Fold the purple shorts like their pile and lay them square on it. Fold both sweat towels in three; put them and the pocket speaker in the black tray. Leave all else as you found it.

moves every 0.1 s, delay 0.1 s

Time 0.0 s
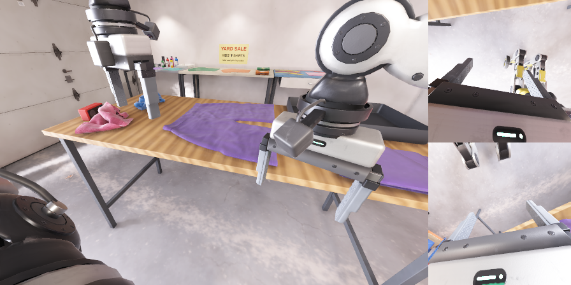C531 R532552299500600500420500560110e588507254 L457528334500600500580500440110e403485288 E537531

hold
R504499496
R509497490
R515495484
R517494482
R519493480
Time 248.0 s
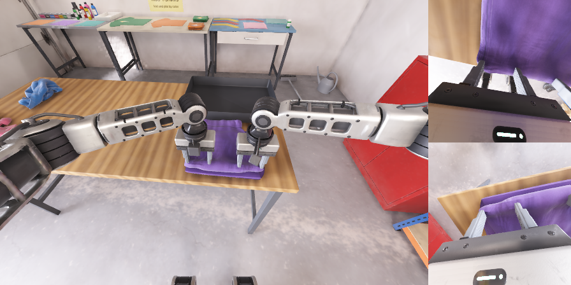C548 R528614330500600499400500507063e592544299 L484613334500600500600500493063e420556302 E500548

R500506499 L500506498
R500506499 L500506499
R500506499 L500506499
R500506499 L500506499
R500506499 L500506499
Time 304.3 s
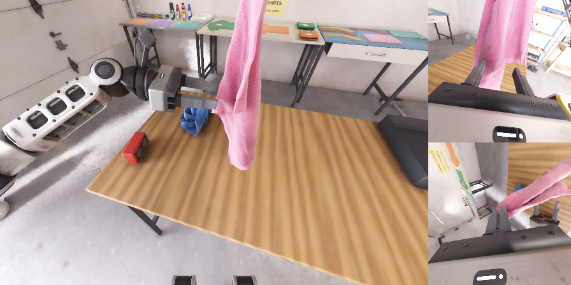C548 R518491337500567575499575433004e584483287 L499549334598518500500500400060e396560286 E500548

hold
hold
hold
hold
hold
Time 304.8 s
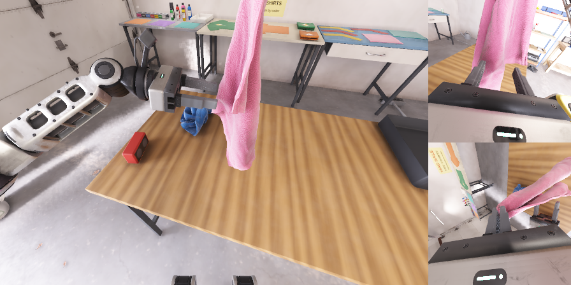C548 R518491337500567575499575433004e584483287 L499549334598518500500500400060e396560286 E500548

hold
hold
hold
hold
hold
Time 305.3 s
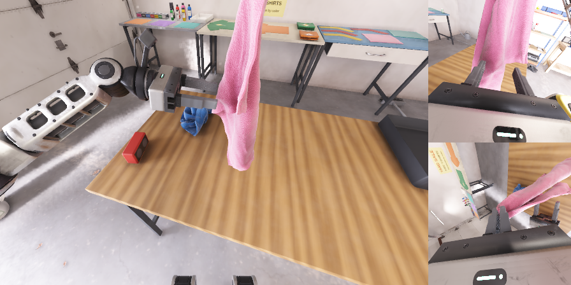C548 R518491337500567575499575433004e584483287 L499549334598518500500500400060e396560286 E500548

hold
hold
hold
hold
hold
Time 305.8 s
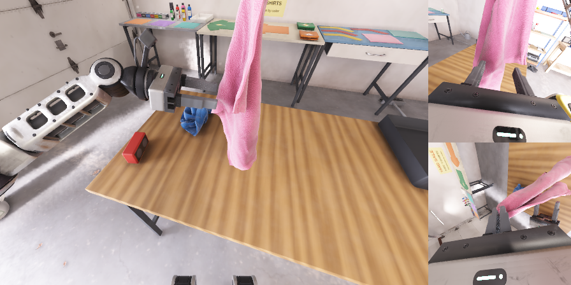C548 R518491337500567575499575433004e584483287 L499549334598518500500500400060e396560286 E500548

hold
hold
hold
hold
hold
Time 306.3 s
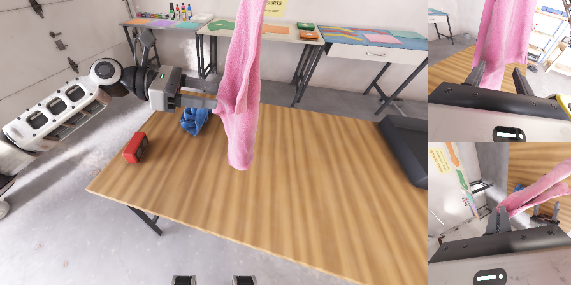C548 R518491337500567575499575433004e584483287 L499549334598518500500500400060e396560286 E500548

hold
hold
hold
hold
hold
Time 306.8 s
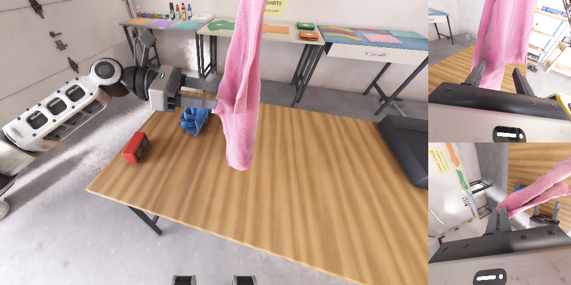C548 R518491337500567575499575433004e584483287 L499549334598518500500500400060e396560286 E500548

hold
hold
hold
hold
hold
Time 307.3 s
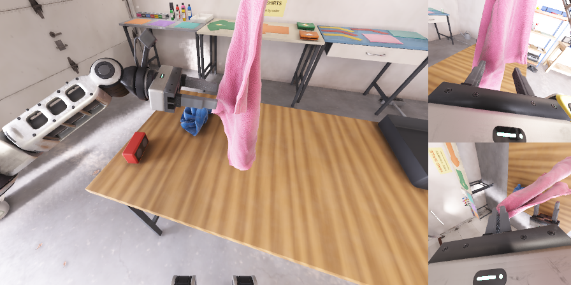C548 R518491337500567575499575433004e584483287 L499549334598518500500500400060e396560286 E500548

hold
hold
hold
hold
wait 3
L498499497500498501500
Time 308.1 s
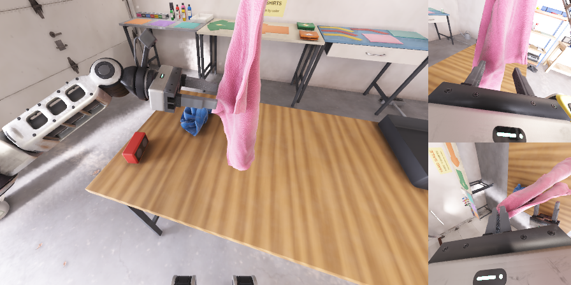C548 R518491337500567575499575433004e584483287 L499549334598518500500500400060e396560286 E500548

L496498494499496502497
L494497492499495503500
L495496491500495503500
L495496490500494503500
L496496489500493503496e484484490
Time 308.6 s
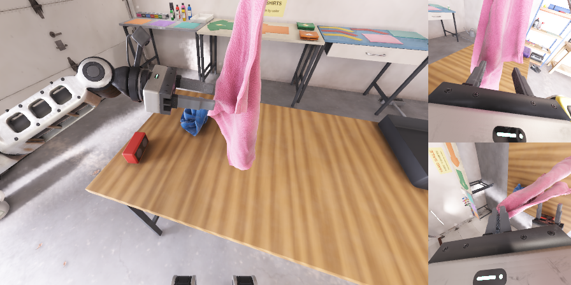C548 R518491337500567575499575433004e584483287 L497548331598521506507500400057e391557283 E500548

L497497489499492503500
L498496488499492503497
L499496489499491504500
L501496489500491504500
L504497489499491504500
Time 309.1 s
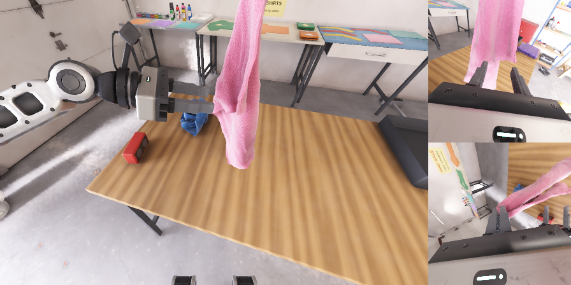C548 R518492337500567575499575433004e584483287 L496546325594527520521499402050e384548278 E500548

L506497488498491504497
L509497488498491504500
L512497487499490504500
L513498488499490504500
L511498491498491503500
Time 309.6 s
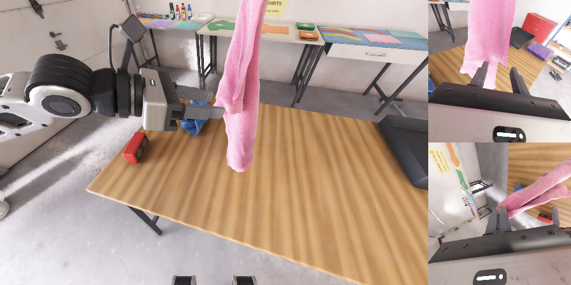C548 R518491337501567575499575433004e584483287 L500544318587535535537500407047e384543281 E500548

L509499494498494501500
L507500497500497500497
L507502499500499500497
L508503500
L509503503
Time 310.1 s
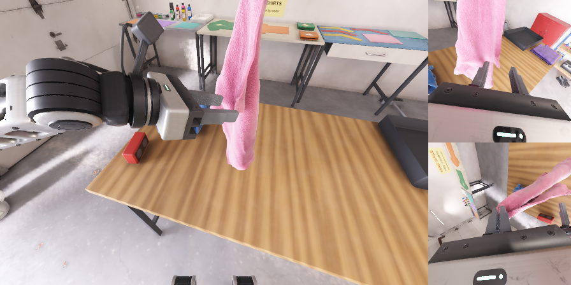C548 R518491337501567575499575433004e584483287 L505544315582537543546500411044e391545288 E500548

L509504504
L508504505
L508504506
L507504506
L507505507
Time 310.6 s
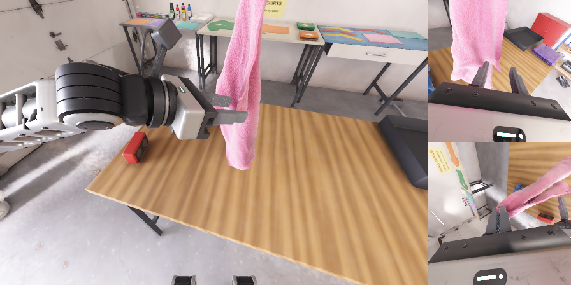C548 R518491337501567575499575433004e584483287 L509546318582537543546499411044e395547291 E500548

L506504507
L505504506
hold
L501501501
hold
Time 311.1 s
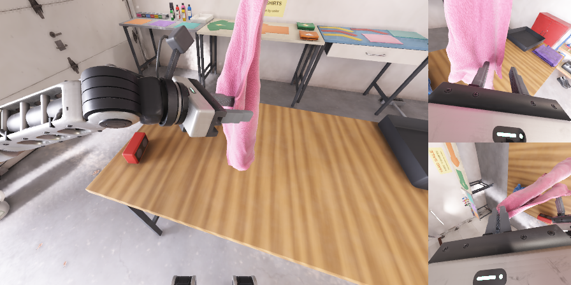C548 R518492337500567575499575433004e584483287 L512548321582537543546499411044e398549293 E500548

hold
hold
hold
hold
L500500500500500500481
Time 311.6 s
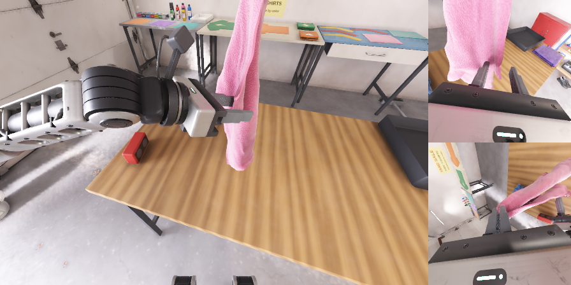C548 R518491337500567575499575433004e584483287 L512548321582537543546499411044e398549293 E500548

hold
hold
hold
L500500500500500500485
hold
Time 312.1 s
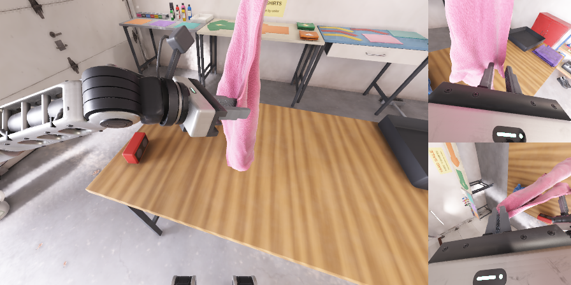C548 R518491337500567575499575433004e584483287 L512548321582537543546499411012e398549293 E500548

hold
hold
L500500500500500500495
L500500500500500500495
hold
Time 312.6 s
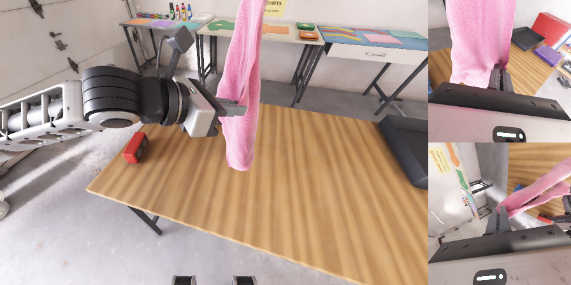C548 R518491337500567575499575433004e584483287 L512548321582537543546499411003e398549293 E500548

hold
hold
hold
hold
hold
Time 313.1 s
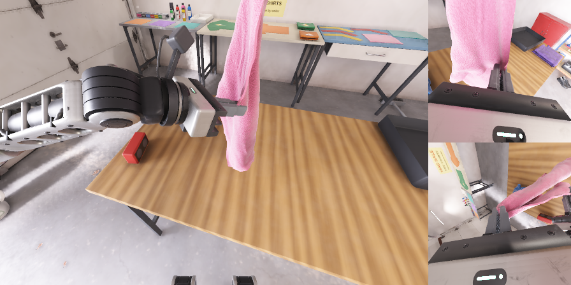C548 R518491337500567575499575433004e584483287 L512548321582537543546499411003e398549293 E500548

hold
hold
hold
hold
hold
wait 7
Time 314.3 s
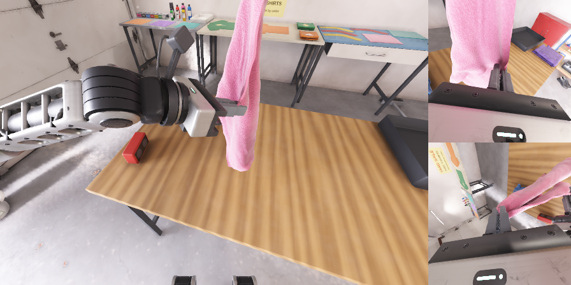C548 R518491337500567575499575433004e584483287 L512548321582537543546499411003e398549293 E500548

hold
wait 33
R502501499499500500500 L497498500500500503500
R503501499 L495495501500501505500e498483503
R504502499498499500500 L494494501500501506500
R505502499498499500500 L493494501500501507500
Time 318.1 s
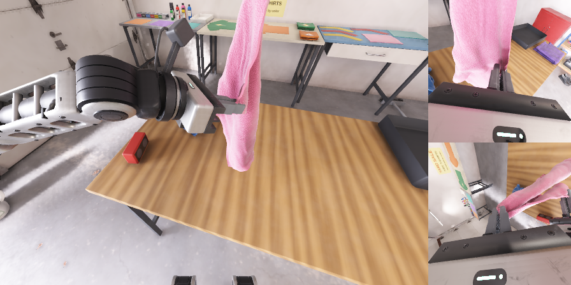C548 R519492337500568574500574432004e584483287 L511547321581541542545502411003e397546294 E500548

R505502499498499500500 L493493501500501508500
R505503498498499500500 L492492501500501508500
R506503498498499500500 L492491501500502508500
R506503499497499500500 L491491501500502509500
R506503499497499500500 L491491501499502510500
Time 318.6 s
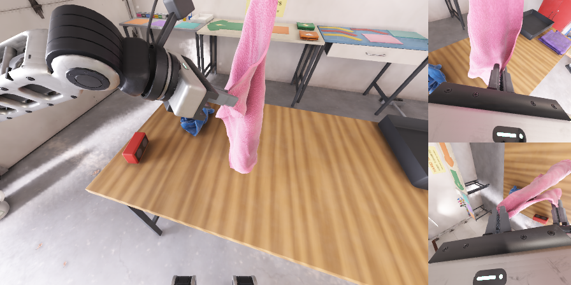C548 R522493336499571571501571429004e587485287 L507543322575553540542508410003e397536295 E500548

R506504498497499500500 L491490501499502510500
R507504498497498500500 L491489502500502511500
R508504498496498500500 L491489502500502512500
R508504498496499500500 L490489502500502512500
R507504498496499500500 L490489501500502511500
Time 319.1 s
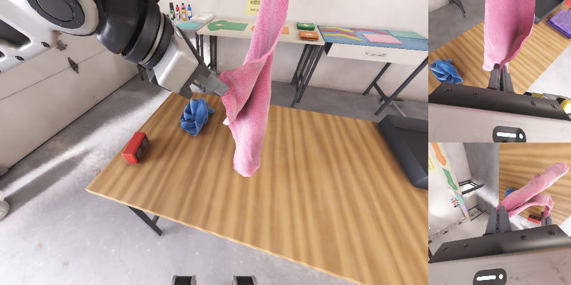C548 R526495336497575566503566425004e590487287 L502537322564567537537515408003e398526297 E500548

R507505498496498500500 L491488501500502512500
R508505498496498500500 L492487501500502512500
R509505498496499499500 L492486501500501512500
R508505498496499499500 L492486501500500512500
R507505498496499500500 L492486501501500512500
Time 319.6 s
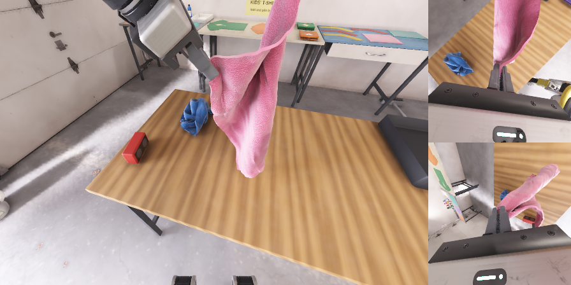C548 R530498335496579561505561421004e593489286 L497530323549580535530522407003e403516298 E500548

R508505498496499500500 L492487502502500511500
R508505497496499500500 L492486502502500511500
R508505497496499499500 L493486502501500511500
R508505498496499499500 L493486502501500511500
R507505499495499500500e505500496 L493486501502500511500
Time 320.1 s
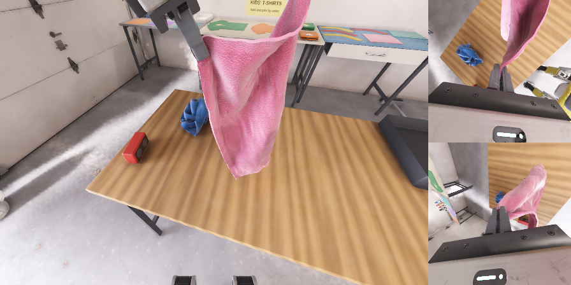C548 R534501333496583555507555417004e596491285 L493523324532587537525530408003e409506299 E500548

R507505498495499500500e505499495 L494486501502500510500
R507504498496499500500e505499494 L495486501502499510500e510481496
R507504498497499499500e505499494 L495487501502500509500e510480494
R507504498497500499500e504499495 L495487501501500509500e509481493
R506504498497500500500e504500497 L495488501501500509500e509482493
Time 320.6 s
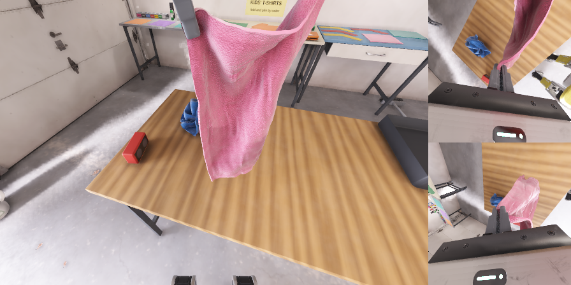C548 R538503333495587549509549413004e598491283 L490516324516590540519536409003e415496298 E500548

R505504499497499500500 L496488501501500508500e509482493
R505504499497499500500 L496489501502500508500e508483493
R505504498497499500500 L496489501502500508500e508484492
R505503498497499500500 L497490501501499507500e508485492
R505503499497500499500 L498491500501500506500e508486492
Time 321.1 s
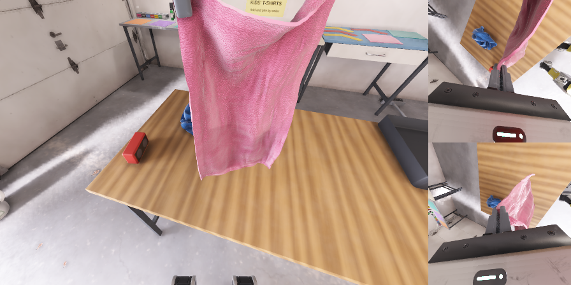C548 R541505332495589545510545411004e600492282 L487510325502591541513541410003e419487294 E500548

R504503499497500499500 L498492500501500505500e506488493
R502503499 L498493500501500505500e506490493
L499496501e504493496
R501501500 L500498500500500501500
R500500500
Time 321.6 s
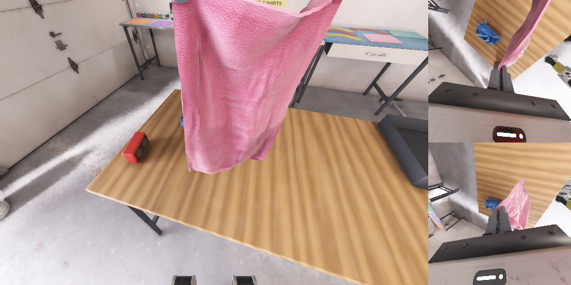C548 R542506331495591542510542410004e601493282 L487507325495590542510543410003e423482290 E500548

R500500500
hold
hold
hold
hold
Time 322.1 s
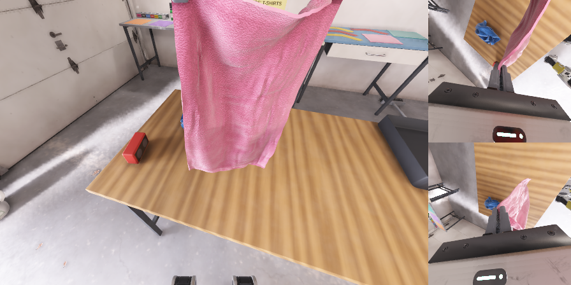C548 R542507331495591542510542410004e601493282 L487506325495590542510543410003e423481290 E500548

hold
hold
hold
hold
hold
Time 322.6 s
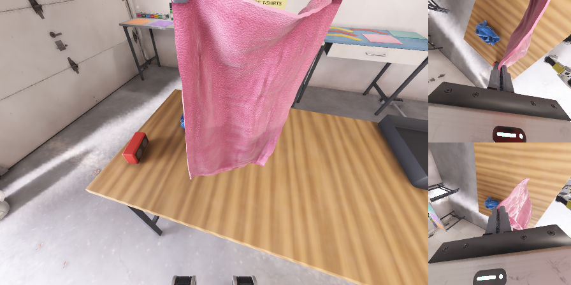C548 R542507331495591542510542410004e601493282 L487507325495590542510543410003e423481290 E500548

hold
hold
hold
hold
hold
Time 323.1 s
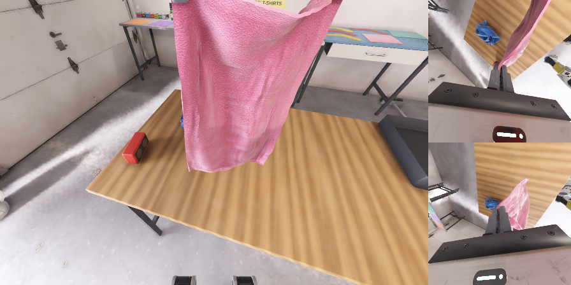C548 R542507331495591542510542410004e601493282 L487507325495590542510543410003e423481290 E500548

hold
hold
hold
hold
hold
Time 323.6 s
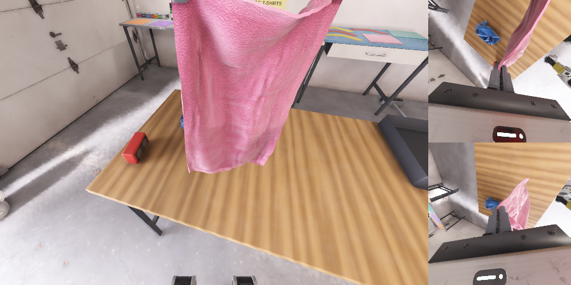C548 R542507331495591542510542410004e601493282 L487507325495590542510543410003e423481290 E500548

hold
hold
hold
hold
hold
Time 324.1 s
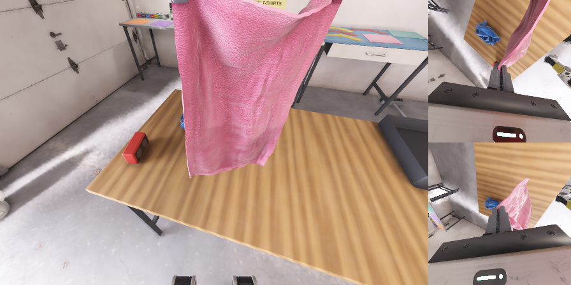C548 R542507331495591542510542410004e601493282 L487507325495590542510543410003e423481290 E500548

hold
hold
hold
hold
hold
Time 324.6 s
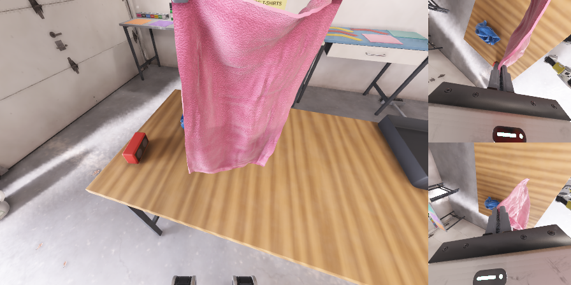C548 R542507331495591542510542410004e601493282 L487507325495590542510543410003e423481290 E500548

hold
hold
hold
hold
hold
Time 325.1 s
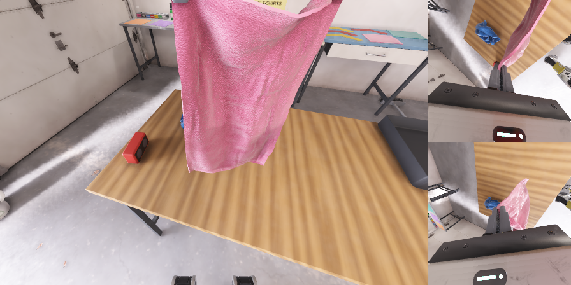C548 R542507331495591542510542410004e601493282 L487507325495590542510543410003e423481290 E500548

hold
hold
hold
B500500496
B500500485
